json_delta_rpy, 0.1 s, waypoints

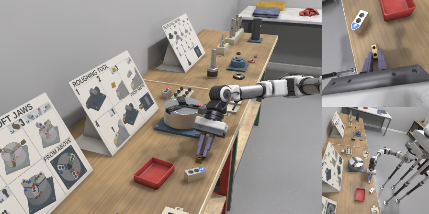R 676 144 23, 7 64 -76, 99 -11 1, 13. Base. Camera 396 1119 688, 37 -82 -43, -91 -41 -1

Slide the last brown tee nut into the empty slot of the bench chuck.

{"arm": {"position": {"x": -0.1, "y": 0.1, "z": -4.9}, "rotation": {"roll": -0.3, "pitch": 0.2, "yaw": 0.1}, "grip": 0.00}}
